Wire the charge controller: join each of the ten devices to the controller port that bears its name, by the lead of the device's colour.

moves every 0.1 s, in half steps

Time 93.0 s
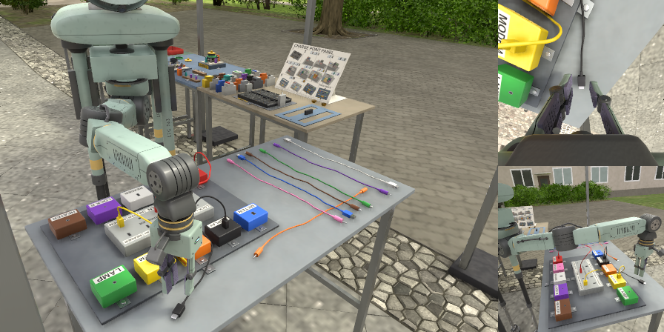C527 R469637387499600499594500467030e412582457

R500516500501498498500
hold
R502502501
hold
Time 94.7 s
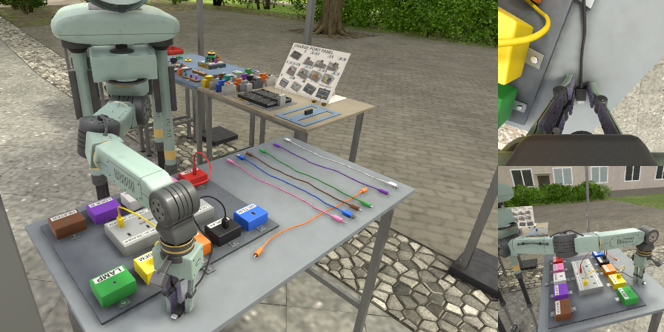C527 R469650387500600500594500467018e410588456

hold
hold
R500500500500500500496
hold
hold
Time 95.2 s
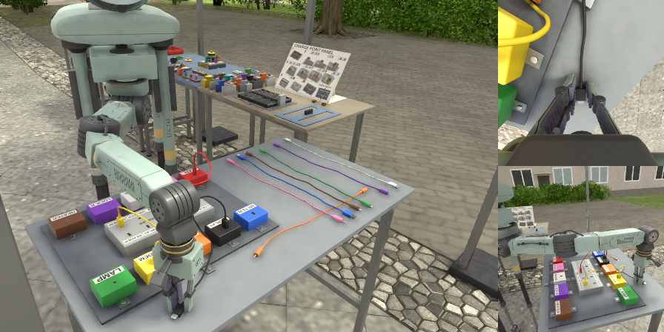C527 R469650387500600500594500467017e410588456

hold
hold
R500482500499500502500
R500460500496500502500
R502426501494500503500
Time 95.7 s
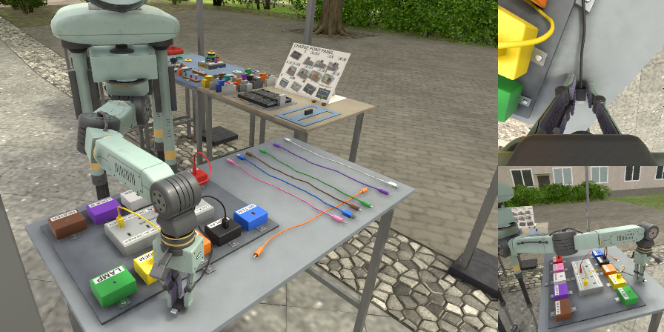C527 R469644387499600498595500467017e410586456

R499398502492500502500
R501380505489498503500
R504378514491496504500
R511400545499484502500
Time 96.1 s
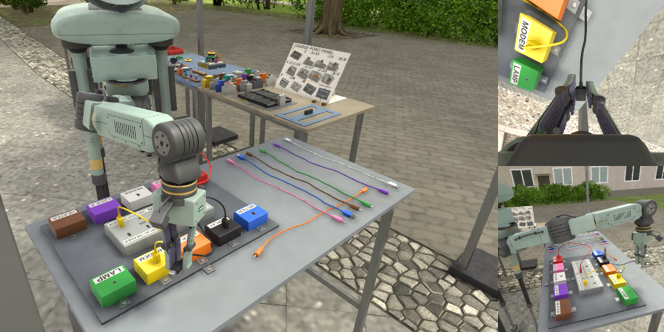C527 R470619390497600491595500470017e410573459

R519432580507472500500
R522466603513462498500
R526488619518456497500
R526500619522458499500
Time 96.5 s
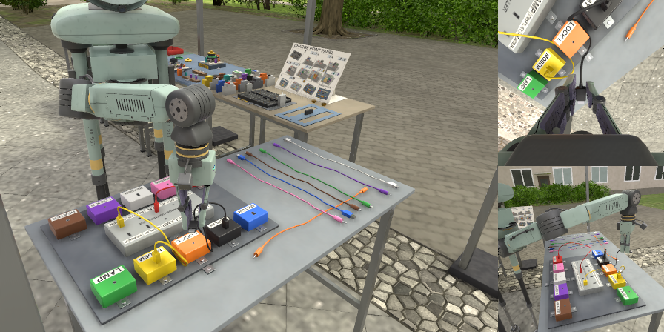C527 R475612413500600500600500498017e401566462

R528502620521458500500
R528506620520456502500
R528508620517456503500
R530508621514456504500
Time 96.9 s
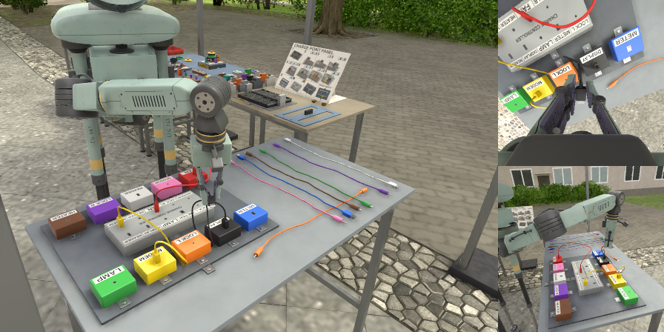C527 R481613438496599511595501530017e399566462

R530510621513456505500
R530512621513456505500
R531518619513456505500
R525542600516464509500
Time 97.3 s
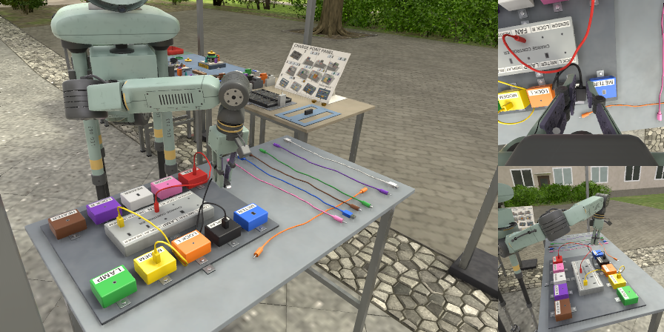C527 R487616463488598516581501559017e404567462

R521572584520470514500
R513586545522484515500
R506586513520494514500
R506576497515498513500e531534495
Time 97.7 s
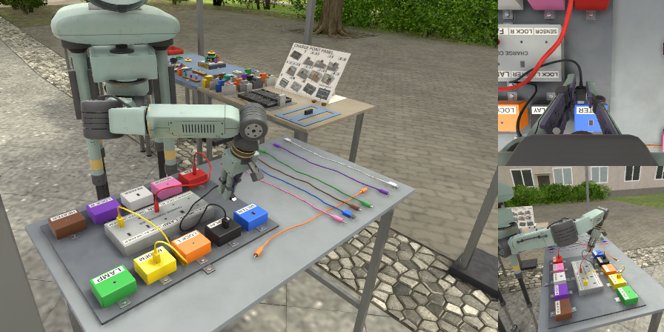C527 R489634471474592528574500567017e414577459

R508560491510500510500e530516501
R509530489502500504500
R509504489498500496500
R509486489492500491500
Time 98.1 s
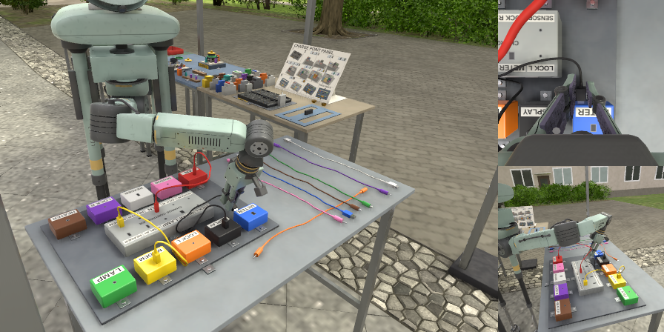C527 R491639469473591530574500567017e418579459

R508482491490500490500
R512482486486500488500
R516486484486502488500
R517492482486502488500
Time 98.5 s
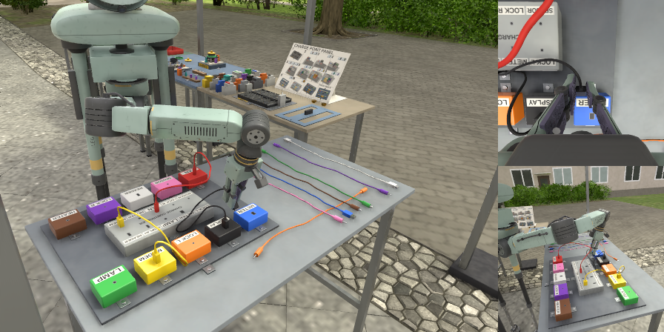C527 R493636467480595522574500567018e416576459

R514492483488500489490
R509478489489500491500
R503456495489500491500
R498422499486500488500
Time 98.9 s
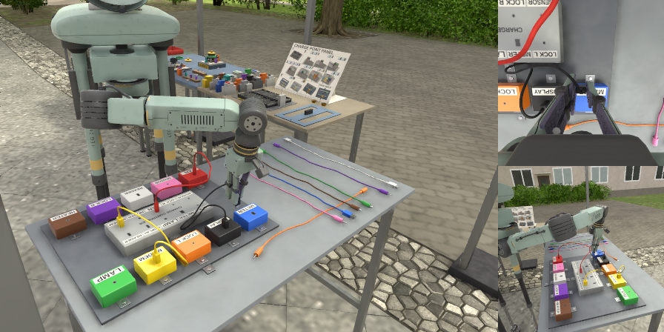C527 R495629465487598515574500567017e413572460

R490398501486494485500
R465402493484476484500
R436422479484454484500
R413452466490436485500
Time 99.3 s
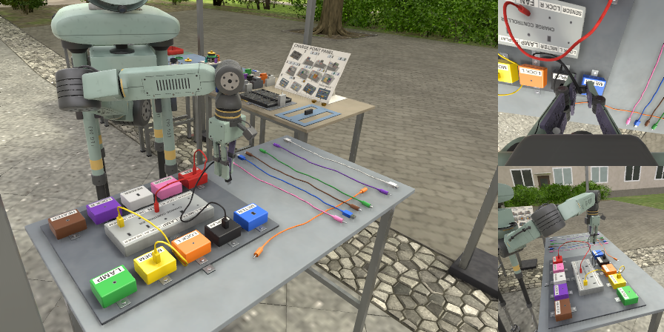C527 R485610463498600501556500583017e400562464

R404482458494428490500
R400498454499424495500
R400502454499422497500
R399502455499420502500e421538510
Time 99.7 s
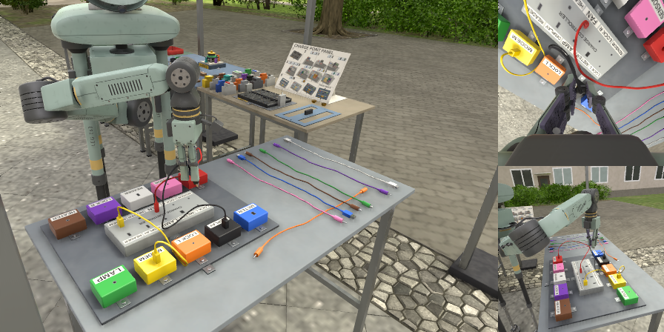C527 R463609453503600500503500600017e377570464

R405502457499422506500e431514520
R408502456498422511500e441496526
R408508456496424514500e445486531
R422536464491434520500e456498523
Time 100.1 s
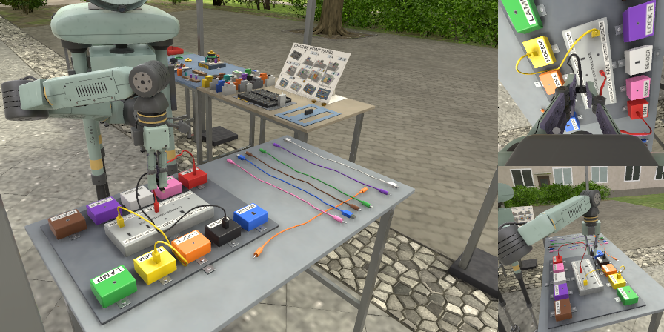C527 R444610444496600497449500586017e363571469

R437566473486446524500
R467582485484468523500
R489580496485488519500
R502560501489496512500
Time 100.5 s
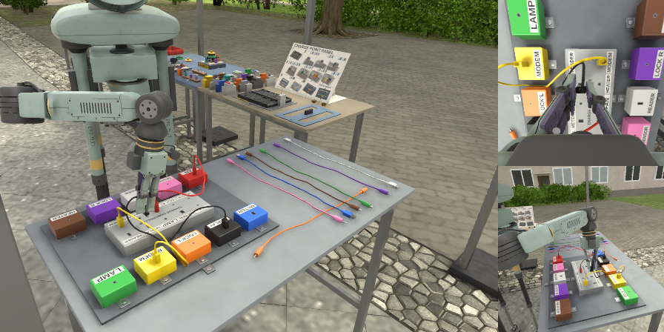C527 R437627441482597484433499574017e360574470

R502538501493500508500
R502520501495500504500
R502510501
R500504500
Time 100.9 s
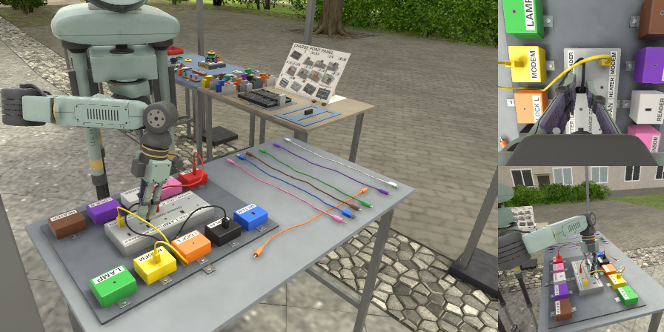C527 R438631441479596481433500574017e361575469

R500502500
hold
hold
hold
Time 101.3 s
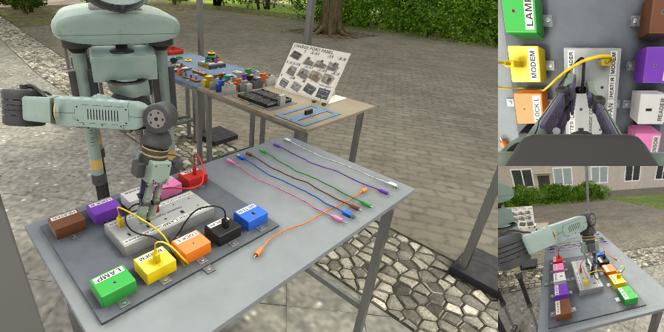C527 R438631441480596482433500574017e361575469

R499502502498500503500
R501504503494500506500
R505504503492500507500
R505504503493500508500
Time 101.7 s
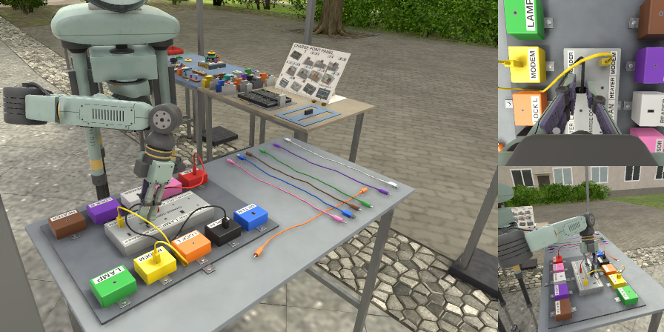C527 R438632442476594478433500574017e363574469

R502506504494500506500
R501510503
R500512500
R500512500
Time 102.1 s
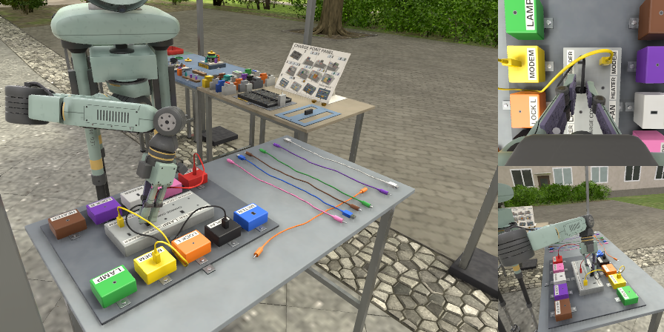C527 R438634442474593476433501574017e365573468

R500514500
R500518500502500501500
R500520500
R500522500
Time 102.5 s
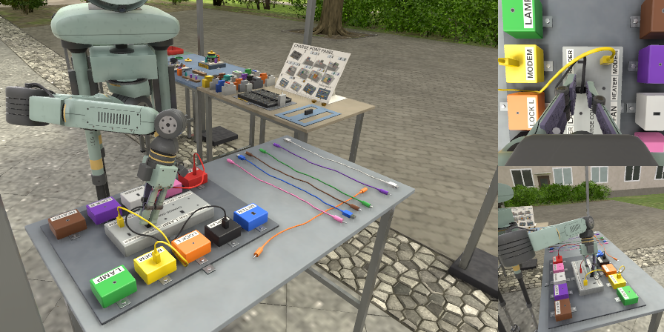C527 R438635442473593475433500574017e365574468

R500520500
R500522500
R500524500
R500528500
R500530500
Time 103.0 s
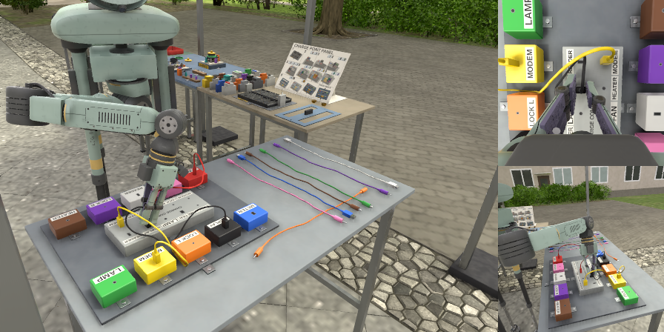C527 R438635442473593475433501574017e365574467

R501502498502500501500
R501502498503500499500
hold
hold
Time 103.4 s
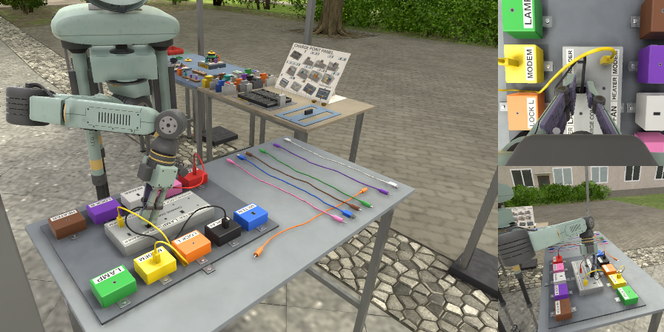C527 R438635442473593476433500574017e365574468

hold
hold
R502500501
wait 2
R500498500501500498510
hold
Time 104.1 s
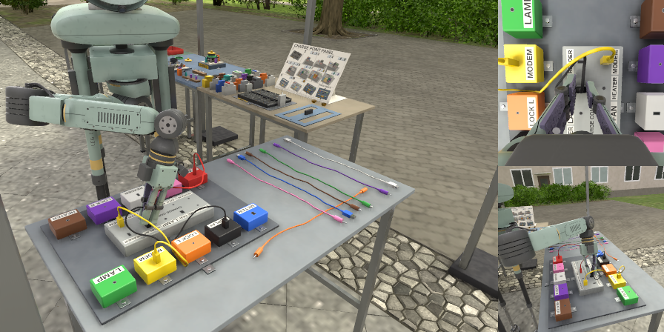C527 R438635442473593476433500574020e365574468

R500500500
hold
R497496498498500503500
R491488492494500506500
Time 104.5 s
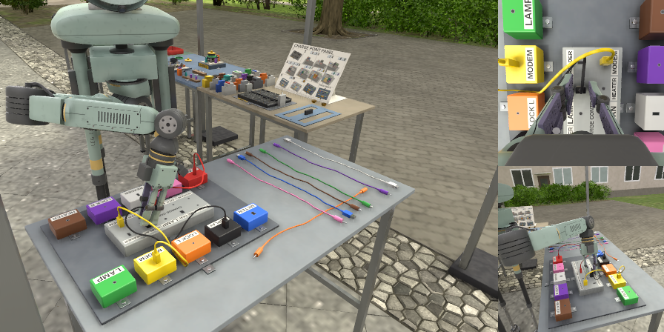C527 R438634442472593475433500574027e365573468

R483476486493500508500
R479466481492500509500
R480450482492500509500
R488434489
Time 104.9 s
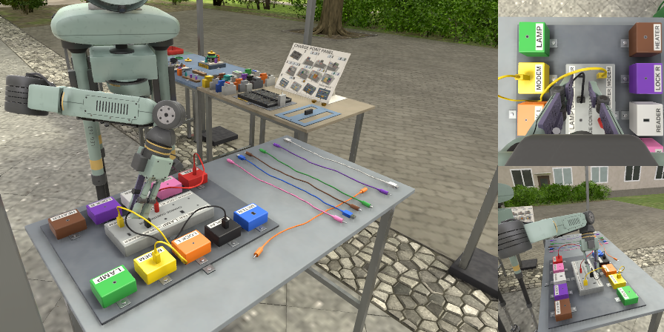C527 R434625438467589470433500574027e365568470

R504430505500500500500
R525438524502500497500
R544452539506500494500
R554466547509500492500
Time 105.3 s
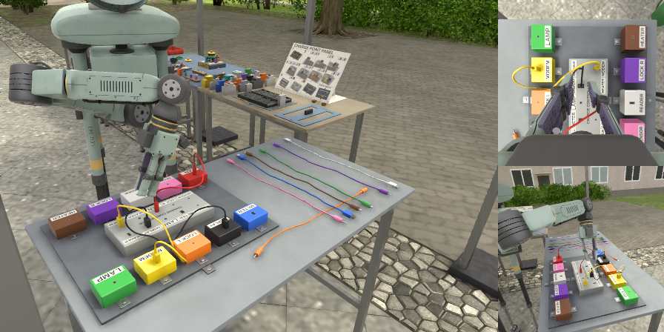C527 R440613444470591473433500574027e368562471

R548478541507500492500
R532486528505500496500
R518494517504500498500
R508498507
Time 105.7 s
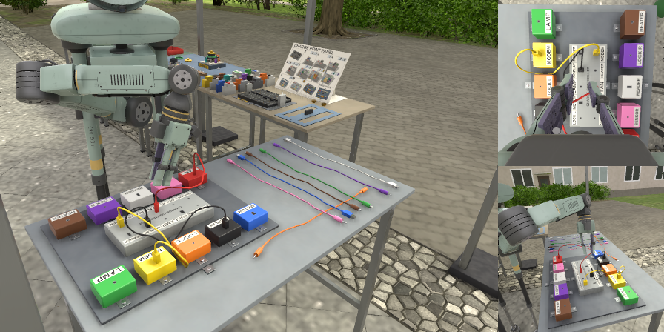C527 R447610450473593476433500574027e373560470

R503500502
hold
R500500500
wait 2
R498488499508500491497
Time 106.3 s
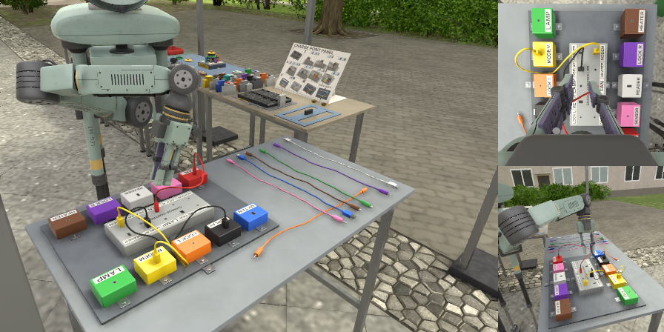C527 R447610450473593476433500574027e373560470

R498472499519500479500
R499452506532498465500
R503440518542492455500
R517448551538480462500e465520508
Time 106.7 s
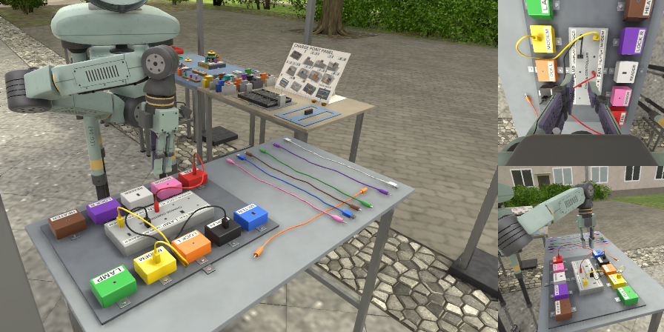C527 R447601452497600497431500572024e365567470

R533466583526468476500e491500504
R545482609513462489500e517494494
R547496615506460497500e537496484
R547502615502460501500e549490482
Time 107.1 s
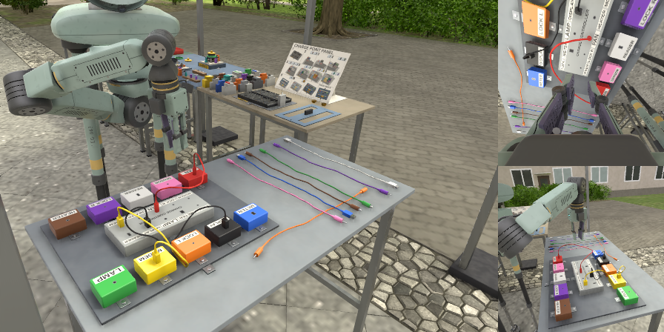C527 R455596472507599510415500552024e366567470

R549500616502460501500e558484483
R549500616502460501500e573490477
R547502615500460500500e584496475
R549502616500458500500
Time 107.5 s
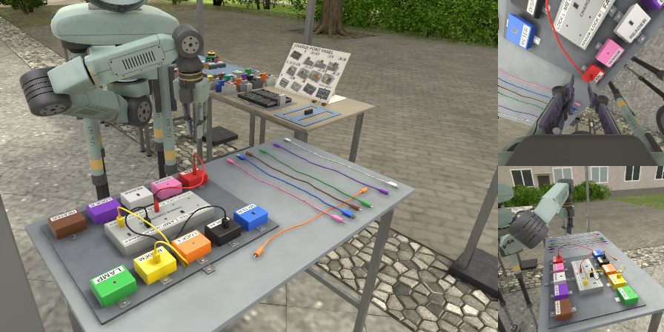C527 R465596497503599511403500525024e382564465

R547502615502460501500
R548502618502460501500
R547502615501460498500e614484503
R548500618501460498500e630500506
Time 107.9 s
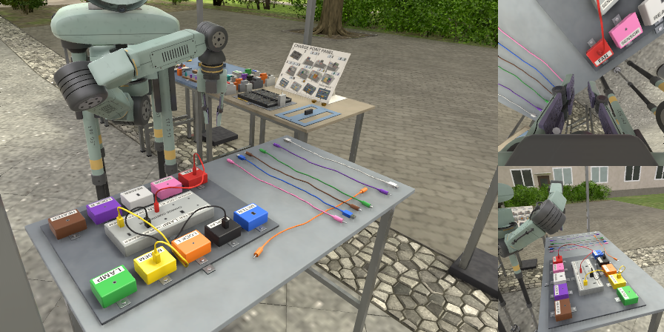C527 R476596522499599511400500494024e405559465

R547502615503460499500e642512515
R547508615500460500500e637504531
R544518611498458499500
R534552584497460498500e604520532
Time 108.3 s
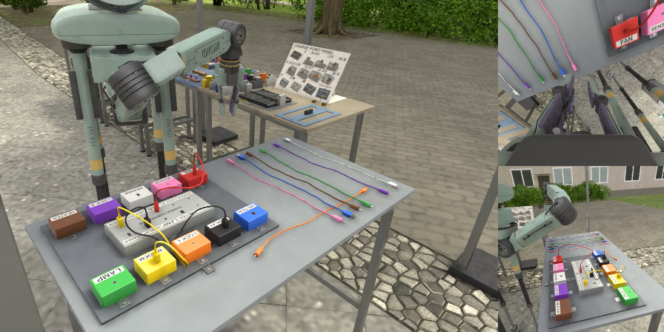C527 R485598547495599510407499464024e434559472

R524588555496462495500e590560513
R514612529494468494500e562568501
R506624510492472493500
R502620501492474493500
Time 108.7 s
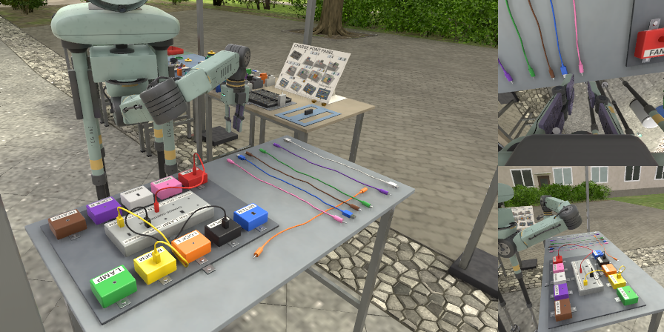C527 R489620554496600504418499443024e448571473

R500608500495476493500
R500576500496484495500
R500548500498490496500
R500522500
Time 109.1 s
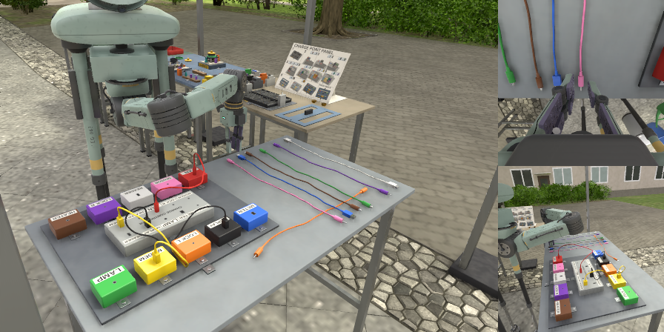C527 R489637555499600500426500432024e451578473

R500510500
R500502500
hold
R500500500498498499500
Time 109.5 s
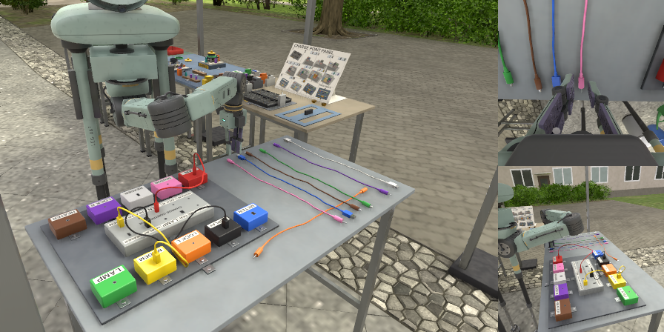C527 R489638555500600500427500432024e451579472

hold
R500500500500500500500
hold
R498510499
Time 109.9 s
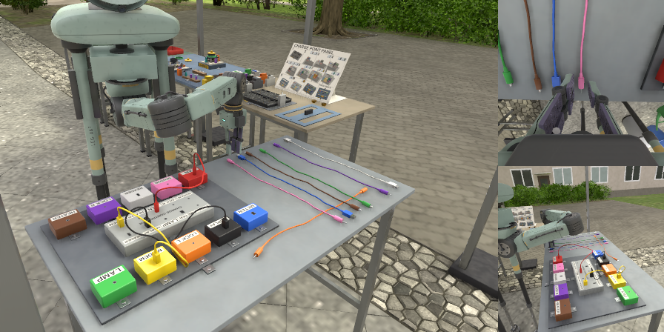C527 R489639555500600500427500432024e451579472

R498524499
R501538498500498500500
R501544498
R500536500
